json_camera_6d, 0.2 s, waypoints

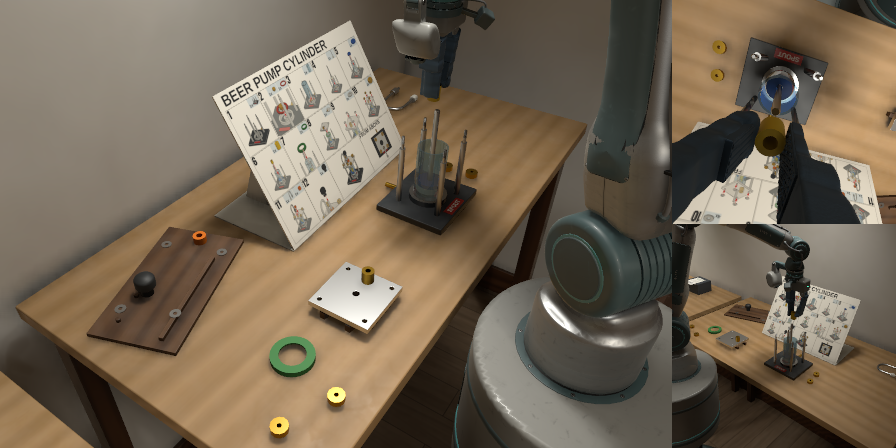R 165 -233 1011, 0 78 62, -56 52 -65, 22. Base. Camera 695, 0 -78 -62
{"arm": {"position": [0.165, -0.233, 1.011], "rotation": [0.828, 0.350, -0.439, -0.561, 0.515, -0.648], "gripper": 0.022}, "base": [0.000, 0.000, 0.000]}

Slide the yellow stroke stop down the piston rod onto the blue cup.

{"arm": {"position": [0.166, -0.231, 1.012], "rotation": [0.828, 0.349, -0.439, -0.561, 0.515, -0.648], "gripper": 0.016}, "base": [0.000, 0.000, 0.000]}
